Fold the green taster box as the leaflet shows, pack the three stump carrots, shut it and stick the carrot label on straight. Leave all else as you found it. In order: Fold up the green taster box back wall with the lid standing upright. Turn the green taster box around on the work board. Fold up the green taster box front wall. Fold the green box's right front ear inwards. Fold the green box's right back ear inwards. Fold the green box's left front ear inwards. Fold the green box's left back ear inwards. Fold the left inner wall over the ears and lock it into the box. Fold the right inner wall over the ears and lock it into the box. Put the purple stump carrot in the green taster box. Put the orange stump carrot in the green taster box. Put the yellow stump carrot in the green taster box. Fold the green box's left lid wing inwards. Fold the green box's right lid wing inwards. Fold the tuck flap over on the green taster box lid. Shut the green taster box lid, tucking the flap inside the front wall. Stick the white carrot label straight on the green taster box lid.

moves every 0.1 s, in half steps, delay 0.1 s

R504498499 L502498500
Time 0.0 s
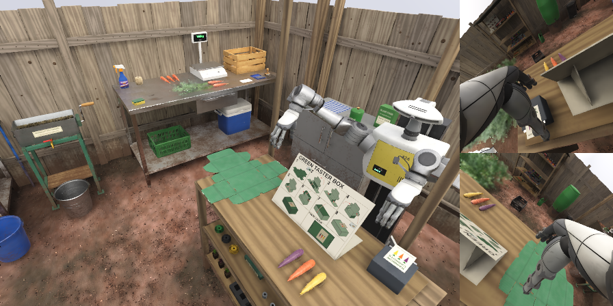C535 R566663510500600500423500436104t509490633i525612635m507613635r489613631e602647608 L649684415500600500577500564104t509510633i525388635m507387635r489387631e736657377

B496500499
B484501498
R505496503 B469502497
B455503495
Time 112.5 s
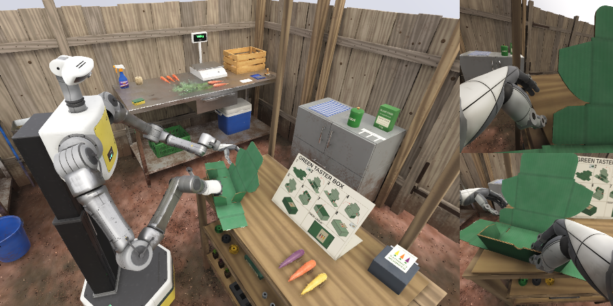C535 R477725490489586549597499523000t517541633i526553634m506555635r489555630e412707387 L512728557548570447414524454057t513486634i524412635m507413635r488412631e381701594

Rt494536481
Rt494536482i495484492m499491496
Rt494536482m498492497
Rt494536482 L500498498
Rt494536481i496483491m499490495 L499500482
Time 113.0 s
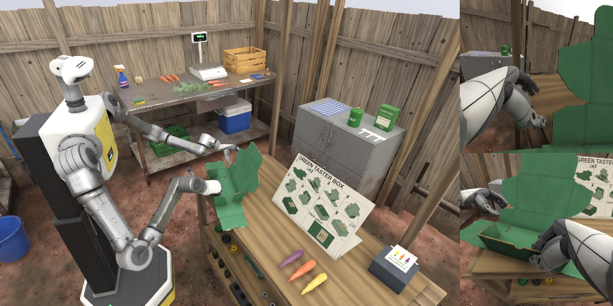C535 R477725490489586549597499523000t517541633i525554634m507555635r489555630e412707387 L512729557548570447414524454057t513486634i524412635m507413635r488412631e381701594

Rt494536481m499489494 L497502462502498500500
Rt494536481 L485500462502496500500
Rt494536482m499490495 L469494473502492500500
Rt494536482m500489494 L456490482504486501500
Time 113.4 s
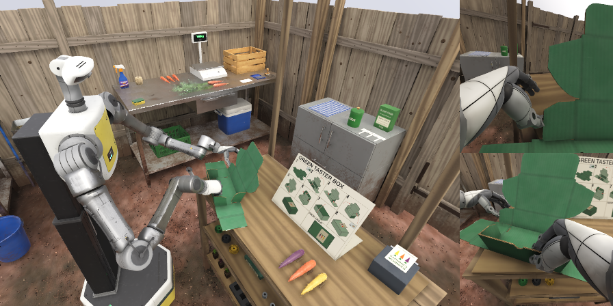C535 R478725490489586549597499523000t517541633i524554634m506555635r489555630e412707387 L511729552549570448415524453056t513485634i524412635m507413635r488412631e380704589

Rt494536482 L450490485505478503500t500502500e463536466
Rt494536482m499490495 L452488481507472503500
Rt494536482 L452488474507468505500t500503501
Rt494536482 L458488463507466507500
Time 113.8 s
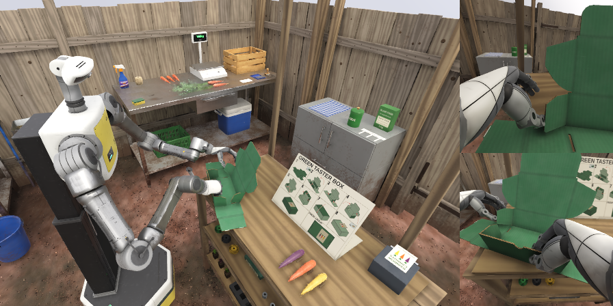C535 R477725490489586549597499523000t517541633i524554634m506555635r489555630e412708387 L502727549554573458422525443056t513485634i524412635m507413635r488412631e372711583

Rt494536482m500488494 L470488457507464507500
Rt494536482m501488493 L483490450507462507500e524522408
Rt494536482m501487493 L494492448506462509500e542508421
Rt494536482 L507494450506464509500e560494438
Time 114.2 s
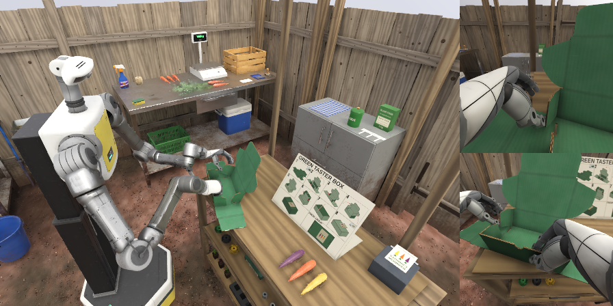C535 R477725490489586549597499523000t517541633i524554634m505555635r489555630e412708388 L496725541559577476438525426058t512486635i524412635m507413635r488412631e371719565

Rt494536482m497495498 L516496456506466509500t500501499e570484450
Rt494536482 L520498466505472507500e566480461
Rt494536482m498493497 L518500476503478506500e553480470
Rt494536482m499490495r500492495 L517502485501482506500e546480473
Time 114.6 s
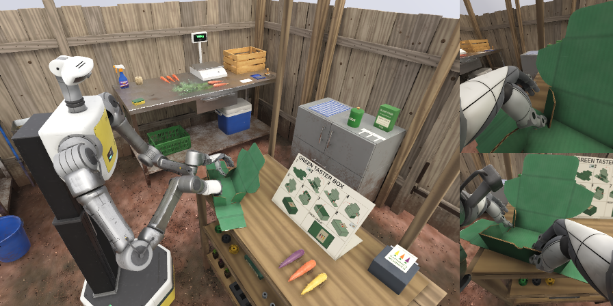C535 R477725490489586549597499523000t517541633i524554634m507555635r489555630e412708388 L498725533558581493456525414058t512487634i524412635m507413635r488412631e383716554

Rt494536482m499490494 L516502487501486504500e541482480
Rt494536482m499491495 L499496504500502500500e513490526
Rt494536482 L480492522499520494500t500499500e474502568
Rt494536482r500493496 L472490538495532493500e447510577
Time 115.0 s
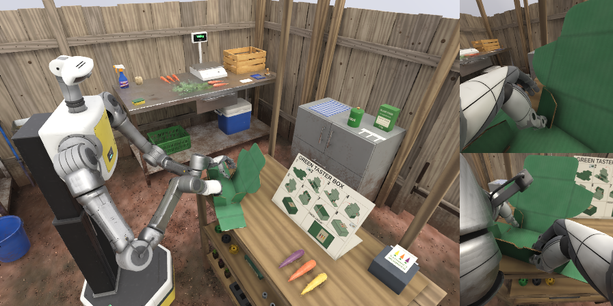C535 R477725490489586550597499523000t517541633i524554634m507555635r489555629e412708388 L501725531556583499462525411059t512487634i524412635m507413635r488412631e390713553

Rt494536482m498492496 L477490543494534491500e443508574
Rt494536482 L490492545494534491500
Rt494536482 L501496547494534491500
Rt494536482m499490495 L509500547492534491500
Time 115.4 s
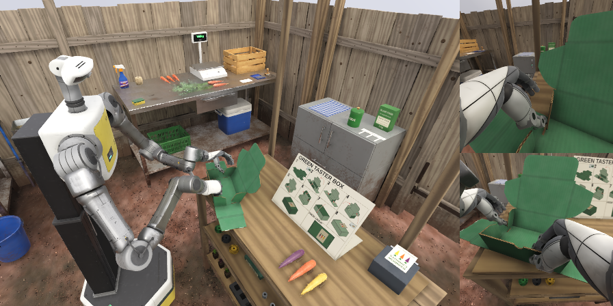C535 R477725490489586549597499523000t517541633i524554634m507555635r489555629e412708388 L497723538559579482443525421058t513487634i524412635m507413635r488412631e379714569

Rt494536482m499490494 L513502548493534493500
Rt494536482 L508500533495522495500
Rt494536482m498491495 L503498514
Rt494536482
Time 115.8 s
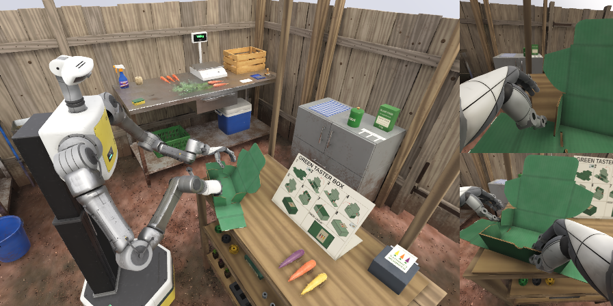C535 R477725490489586549597499523000t517541633i524554634m507555634r489555629e412708387 L499724546557575466429524434058t513487634i524412635m507413635r488412631e374710584

Rt494536482m499490495
Rt494536482m499489494
Rt494536482
Rt494536482
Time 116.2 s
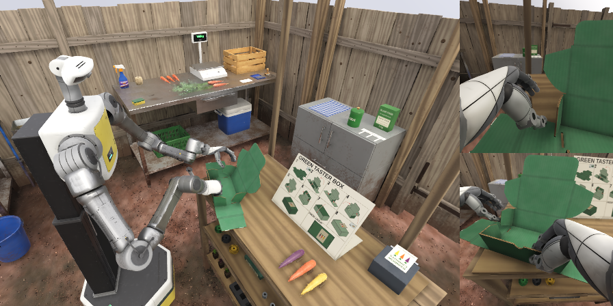C535 R477725490489586549597499523000t517541633i524554634m506555635r489555629e412708388 L499724546557575466429524434058t513487634i524412635m507413635r488412631e374710584

Rt494536482m501486492 L498498500
Rt494536482r500494497
Rt494536482
Rt494536482m500489494
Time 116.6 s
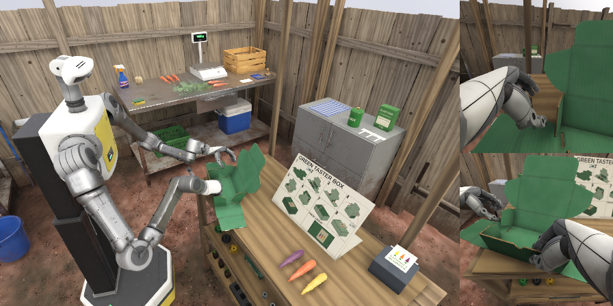C535 R477725490489586549597499523000t517541633i524554634m506555634r489555629e412708387 L499724546557575466429524434058t513487634i524412635m507413635r488412631e374710584

Rt494536482
Rt494536482m499490495 L496494503505506503500
R498504502t494536482m498492496 L495490505510518508500
R500504502t494536482 L491488508515526514500e525446567
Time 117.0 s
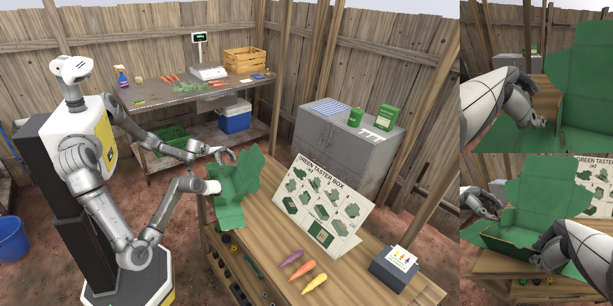C535 R477725490489586549597499523000t517541633i524554634m508555635r489555629e412708388 L499723547556576466427525436058t513487634i524412635m507413635r488412631e374709585

R502504502t494536482m498490495 L491488508517528517500
R502504502t494536482m499489494 L490486510518530519500
R502504502t494535482 L491486508517530517500
Rt494535482m500488493 L491486506517530517500
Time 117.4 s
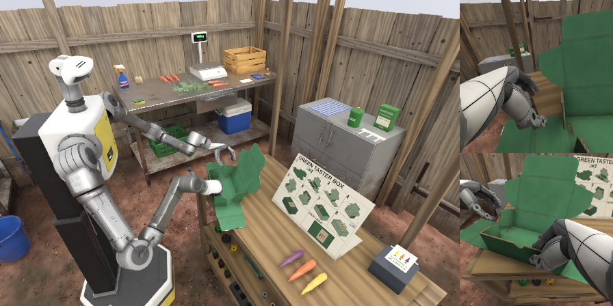C535 R478725490489586549597500523000t517542633i524554634m506555635r489555629e413707388 L497722548540585466414522454058t513487634i524412635m507413635r488412631e379697599

Rt494535482m498491495 L489488506517530517500
Rt494535482m497493497 L489488508518530519500
Rt494535482 L491488506517530517500
R500504502t494535482m498490495 L493486505517528517500
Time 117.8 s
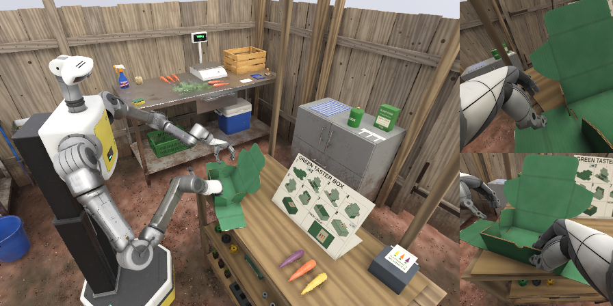C535 R478725490489586549597500523000t517542633i524554634m508555635r489554629e413707388 L494720550522593471404515477058t513487634i524412635m507413635r488412631e385683609

Rt494535482m499489494 L491486506517528517500
Rt494535482 L491486506517528517500
Rt494535482 L491488506517530517500
Rt494536482m497492495 L491488504515530517500
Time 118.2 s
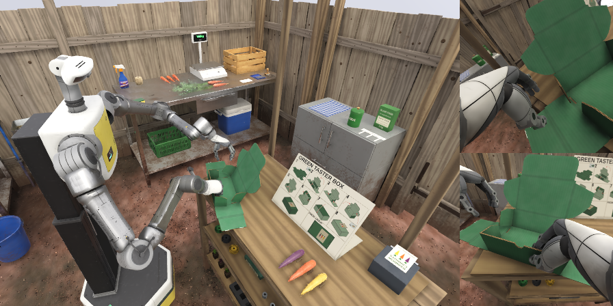C535 R478725490489586549597500523000t517541633i524554634m509554635r489554629e413707388 L492718551505598481400505499058t513487634i524412635m507413635r488412631e392670614

Rt494536482 L491488504515528517500e538438505
Rt494536482 L491488504517528517500
Rt494535482m499489494 L491488504517528517500
Rt494535482m499488493r500495498 L489490504517530517500
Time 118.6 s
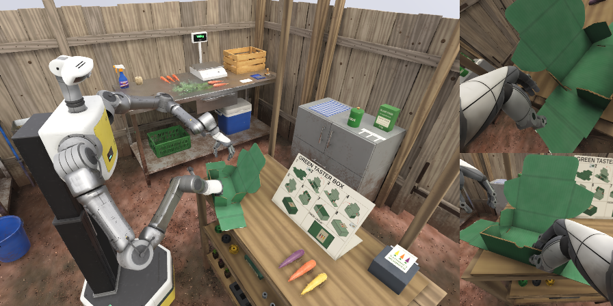C535 R478725490489586549597500523000t517541633i524554634m506555635r489554629e413707388 L489716553490599494402492520058t513487634i524412635m507413635r488412631e399657615

Rt494535482 L485494507515532514500
Rt494536482m499489494 L481498516510532508500
Rt494536482m501487492 L471504528502534500500
Rt494536482 L464512535494534491500
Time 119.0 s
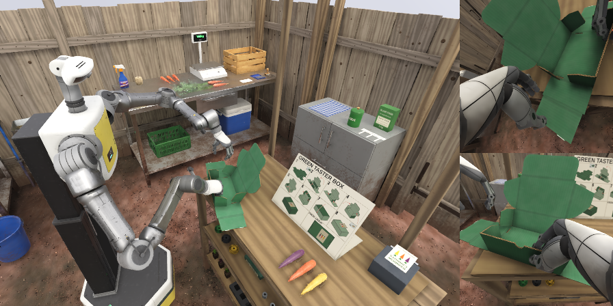C535 R478725490489586549597500523000t517541633i524554634m504554634r489554630e413707388 L486715555481598507411480540058t513487634i524412635m507413635r488412631e403650615

Rt494536482m499490495 L461516540488534488500
Rt494536482 L461516540488534488500
Rt494536482 L461518542488534488500
Rt494535482m497491495 L461518542488532488500
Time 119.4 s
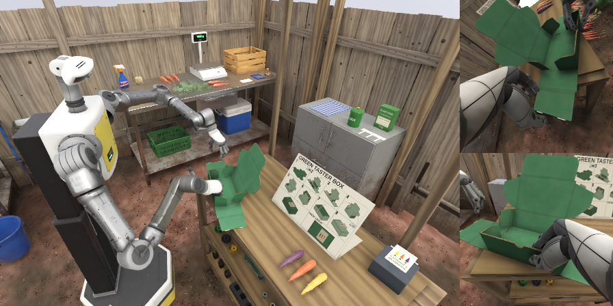C535 R478725490489586549597500523000t517541633i524554634m508554635r489554630e413707388 L479718563490599505423489562058t513487634i524412635m507413635r488412631e392648623

Rt494536482 L461516542488532488500
Rt494536482 L461516540488534488500
Rt494535482m499488493 L463518540488534488500
Rt494535482 L468522536486530488500
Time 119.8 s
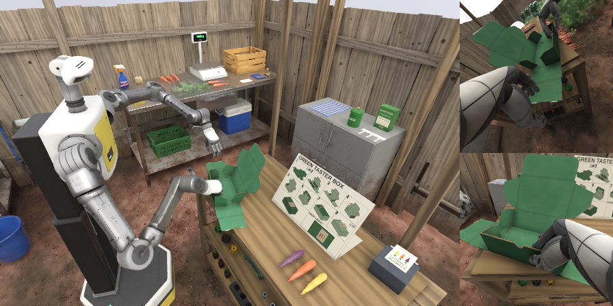C535 R478725490489586549597500523000t517541633i524554634m506554635r489554630e413707388 L471722572500600497440502580058t513487634i524412635m507413635r488412631e381646628

Rt494535482 L475528531481526487500
Rt494536482m500487492 L484536523475520486500
Rt494536482 L492542514469516487500
Rt494536482m500488493 L500544508467512488500e500574476
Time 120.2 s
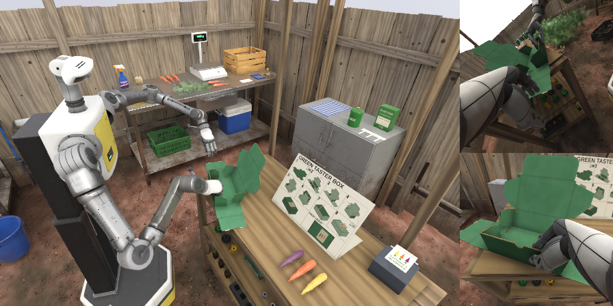C535 R478725491489586549597500523000t517541633i524554634m506554634r489554630e413707388 L466728578508598483457519588058t513487634i524412635m507413635r488412631e374653629

Rt494536482m498490495 L501544508467510486500e506576468
Rt494536482m498491495 L501546508467510486500e513578461
Rt494536482m499489494 L501546506467510486500
Rt494535482 L501546506467510486500
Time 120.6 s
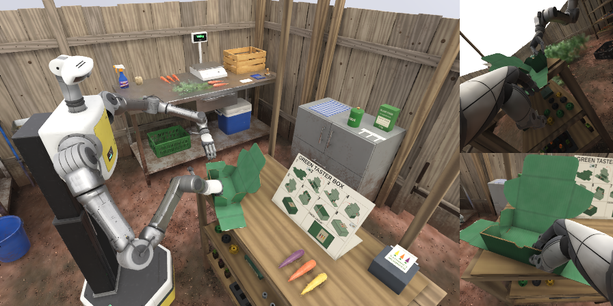C535 R478725490489586549597500523000t517541633i524554634m507554635r489554630e413707388 L467737579515590458467544583058t513487634i524412635m507413635r488412631e375669623

Rt494535482m498490494 L501546508467510488500
Rt494536481m497492495 L499540504474508491500
Rt494536482 L500520500487504494500
Rt494536482m498490495 L500504498
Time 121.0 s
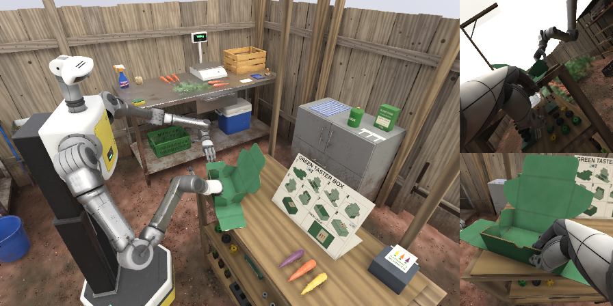C535 R479725491489586549597500523000t517541633i524554634m508554634r489554630e413707388 L467746580520575437478566572058t513487634i524412635m507413635r488412631e383682611

Rt494535482m498490494
Rt494535482m498489494
Rt494535482i496482490 L500498492
Rt494535482 L505500473500500502500
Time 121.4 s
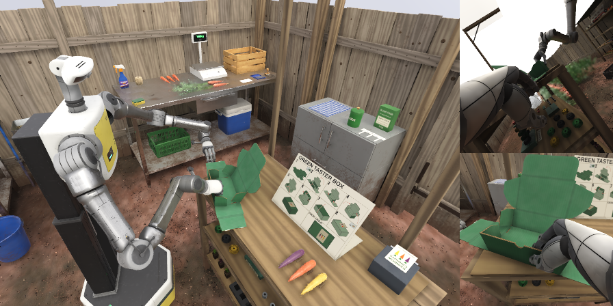C535 R479725491489586549597500523000t517541633i524554634m507554634r489554630e413707388 L467746580520574436479567571058t513487634i524412635m507413635r488412631e384683610

Rt494535482 L507500460
Rt494536482i495485492 L508498456e503504495
Rt494536482i495486493 L509488460e504496501
Rt494536482 L511468463502506500500i501498500m500494501e509488504
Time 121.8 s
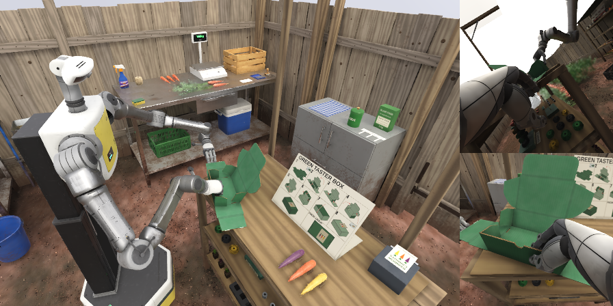C535 R479725490489587549597500522000t517541633i527554634m508554634r489554630e413707388 L468747574519575436478566571054t513487634i524414635m506418634r488412631e383684610

Rt494536482i494487494 L513448469504508501500m500491501e510478512
Rt494535482i495484492 L512432479504508501500i501496500m500490501e506468519
Rt494535482i496482490 L514426485504504501500m500490501e502466524
Rt494535482i496481490 L515426485504502501500i500499500e500464522
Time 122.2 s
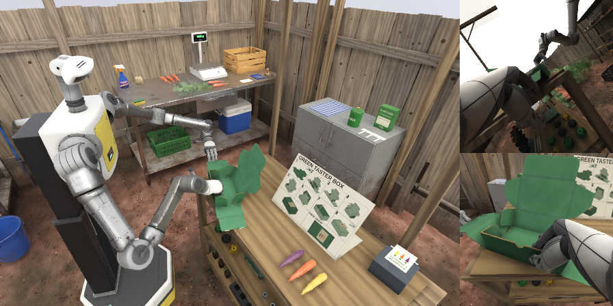C535 R479725490489586549597500523000t517542633i524555634m508555635r489554630e413707388 L471737569516575437480566573056t513486634i525412635m506415635r488412631e384680613

Rt494535482i495484492 L516426479506500501500i500501500m500494501e502462522
Rt494535482i496482491 L515430471m500498500
Rt494535482i496481490 L517436462504500501500m500500501
Rt494535483i497479489 L520442454504502501500m500501500
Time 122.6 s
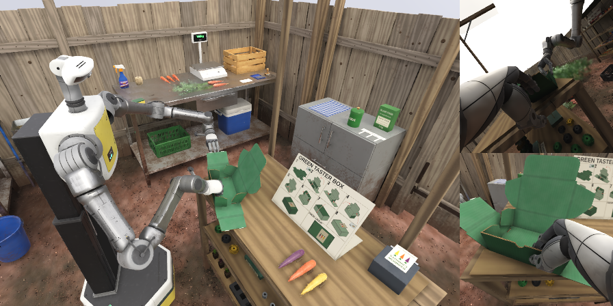C535 R479725490489586549597499523000t517542633i523555634m508555635r489554630e413707388 L474723564515578439480563575060t513486634i525412635m506408636r488412631e383672618

Rt494535482i496480489 L521448447502504500500m500502500
Rt494535483i496481490r500496498 L520454443500506500500m500502499e535486489
Rt494535482 L519462439500506500500e536488487
Rt494535482i495483491 L516468434500504498500m500501499e532492486
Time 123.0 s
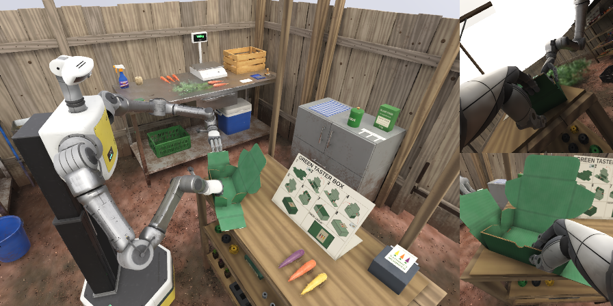C535 R479725490489586549597499522000t517542633i525555634m508554634r489554630e413707388 L479712554513579441482561577059t513486634i525412635m506411636r488412631e388668617

Rt494535482 L513478430e530498484
Rt494535482 L513486428e529502480
Rt494535482i495484492 L513500428m500500501e530510476
Rt494535482 L514514432
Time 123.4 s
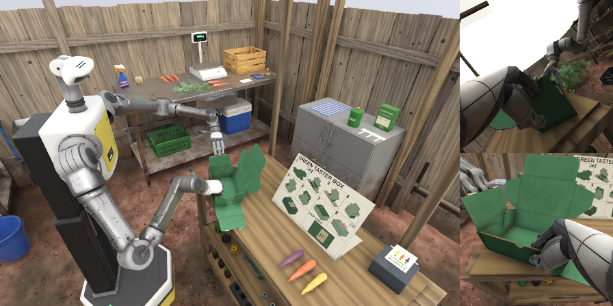C535 R479725490489586549597500522000t517542633i527554634m508554634r489554630e413707388 L482707539512579440483561578058t513486634i525412635m506412635r488412631e394666615

Rt494535483i495482491 L511532441
Rt494534482i498477487m498488493 L508548456
Rt494535482 L503550471
Rt494535482i496481489 L500530488
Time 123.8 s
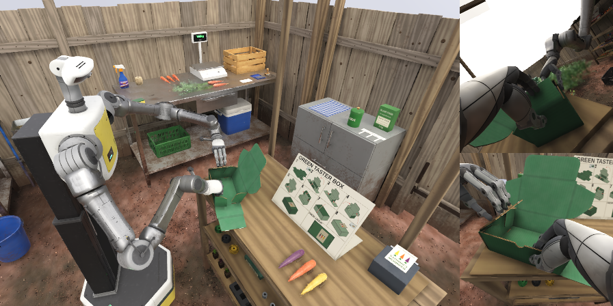C535 R479725490489586549597499523000t517542633i524555634m508554634r489554630e413707388 L485713527513579440484561577058t513486634i525413635m507412635r488412631e399671609

Rt494535482i496482490m497490494 Lm500501500
Rt494535482 L498500500
Rt494535483m497489494
R496500503t494535483
R496494503t494535482
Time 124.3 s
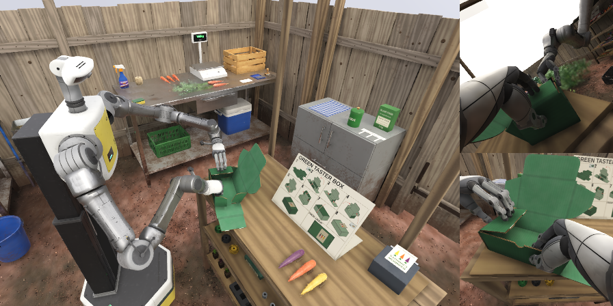C535 R479725490489586549597500522000t517542633i525555634m508554634r489554630e413707388 L485717526513579440484561577058t513486634i525413635m506412635r488412631e399674607

R496490503t496520492i498490495m498493496r500498499
R498490500t499502500i500499500m500499500r500499500
Rt500499500i500501500m500501500r500501500
hold
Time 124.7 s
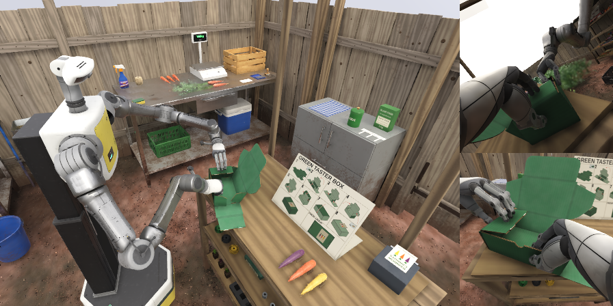C535 R479724491489587549597500522000t517541633i525555634m508555635r489554630e413707388 L485717526513579440483561577058t513486634i525413635m506412635r488412631e399674607

Rt500500499i500501499m500501499r500502500
Rm500501499r500502500 Lm501502499
Rt500497499i500504500m500505500r500505500
Rt499492500i500510501m500512501r500511501
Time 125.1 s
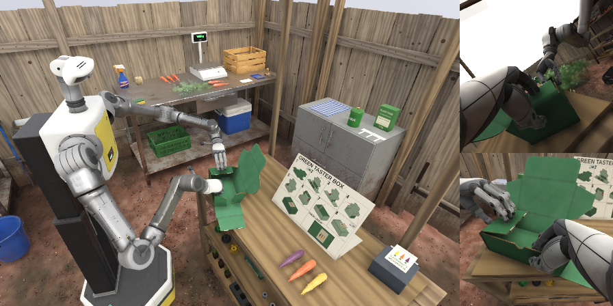C535 R479724491489586549597500523002t517538633i525557634m508556634r489556630e414707388 L485717526513579440483561577058t513486634i525413635m507412635r488412631e399674607

Rt498488500i500513501m499514501r500511501 Lm500502500
Rt498488501i500514501m499514501r500512501
Rt498489501i500513501m499512500r500512501
Rt498490500i500513500m499512500r500513501
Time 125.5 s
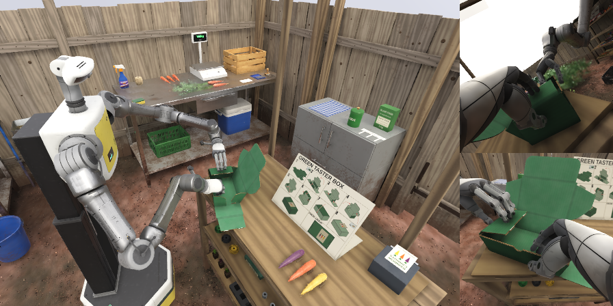C535 R479724491489586549597500522026t515528633i525570635m507570635r489568631e414707388 L485717526513579440483561577058t513486634i525413635m507412635r488412631e399674607

Rt498489500i500512500m499512500r500513500 Lm499502500
Ri500509500m500509500r500511500
Rt499496500m500505500
hold
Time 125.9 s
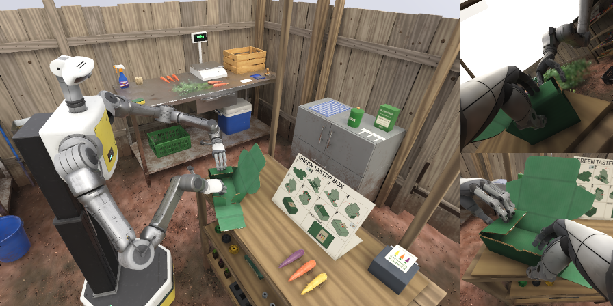C535 R479724491489586549597500522053t513515634i525585635m506585635r489584631e414707388 L485717526513579440484561577058t513486634i525413635m507412635r488412631e399674607

Lm500502501
hold
hold
hold
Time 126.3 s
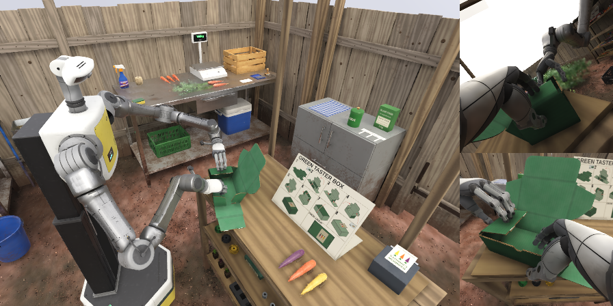C535 R479724491489586549597500522056t513515634i525586635m507586635r489587631e414707388 L485717526513579440484561577058t513486634i525413635m506412636r488412631e399674607

hold
hold
R499478496
R500438492e533474490 Lm500502499
R504408489495500495500
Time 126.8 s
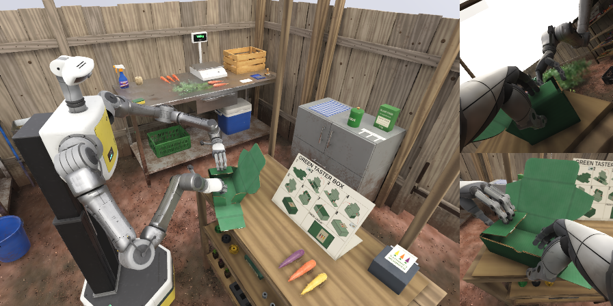C535 R479721490489586549597500522056t513515634i525586635m507587635r489587631e414707388 L485717526513579440484561577058t513486634i525413635m507412636r488412631e399674607

R509406494486502488500
R514418501476506482500
R520426507474506478500
R520432508471506477500
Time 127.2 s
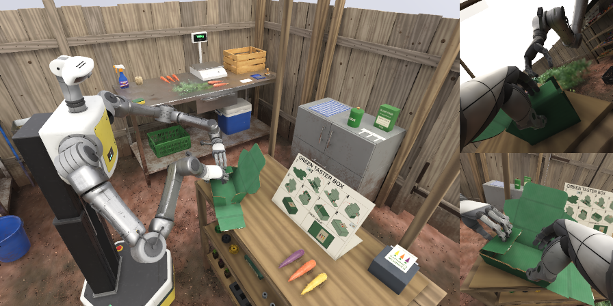C535 R482703489499592539598493520056t513515634i525586635m507587635r489587631e426699389 L485717526513579440484561577058t513486634i525413635m507413635r488412631e399674607

R520436507471506477500 Lm499502500
R518438507471506477500
R518438507471506477500
R530440511474506478500e559444542
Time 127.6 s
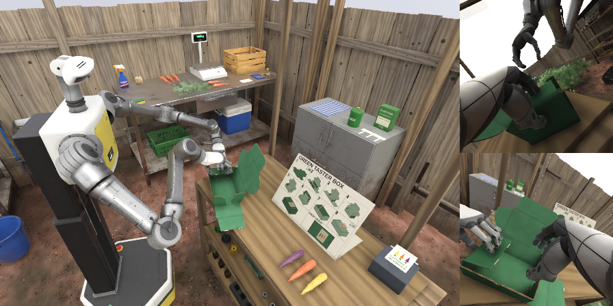C535 R487689490517597519596480518056t513515634i525586635m507587635r489587631e439691398 L485717526513579440484561577058t513486634i525413635m506413635r488412631e399674607

R556446516481504483500e554442539
R579454522488504490500e547444536
R592464524495502497500
R596470525 Lm500502500
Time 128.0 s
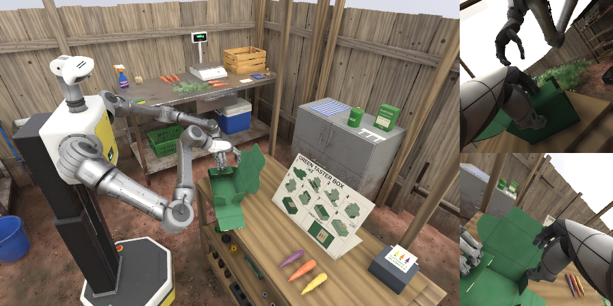C535 R501679493527596505595473518056t513515634i525586635m507587635r489587631e450679407 L485717526513579440484561577058t513486634i525413635m506413635r488412631e399674607

R598472524
R599472526502498500500 Lm501501500
R600476526e527452538
R599492526502500502500e524456540
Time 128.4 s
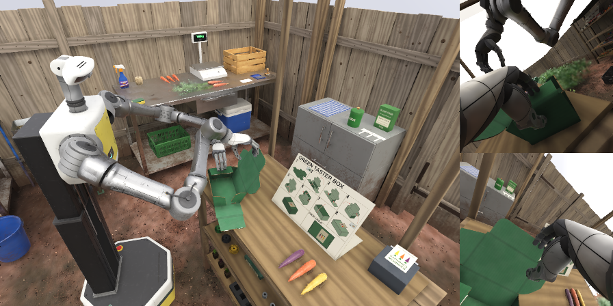C535 R522673499525597505595474519056t513515634i525586635m507587635r489587631e457670414 L485717526513579440483561577058t513486634i525413635m506413635r488412631e399674607

R592520524
R566546516502500502500
R521562506
R481560495
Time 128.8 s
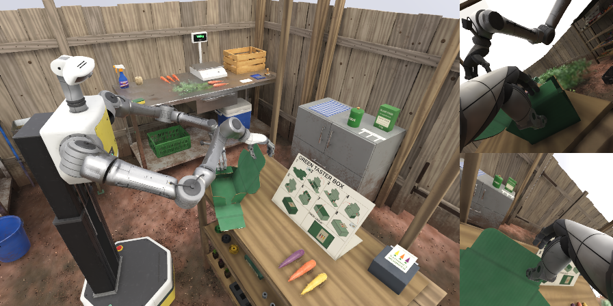C535 R539679503523597504595476518056t513515634i525586635m507587635r489587631e460664423 L485717526513579440483561577058t513486634i525413635m507412635r488412631e399674607

R457544490
R451518487 Lm500502500
R444490486
R439470487500500498500e498502478
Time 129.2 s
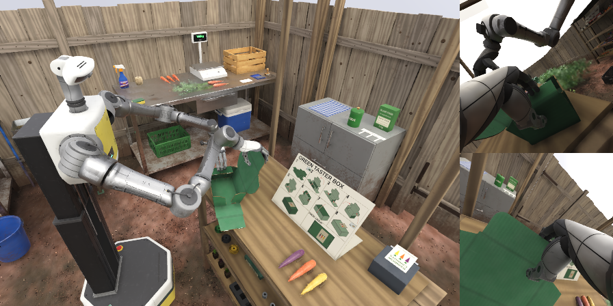C535 R530686502524597506595475518056t513515634i525587635m507587635r489587631e456672419 L485717526513579440483561577058t513486634i525413635m507412635r488412631e399674607

R434466486499500496500
R432468484501500496500
R430474485501500494500
R428480485500500492500
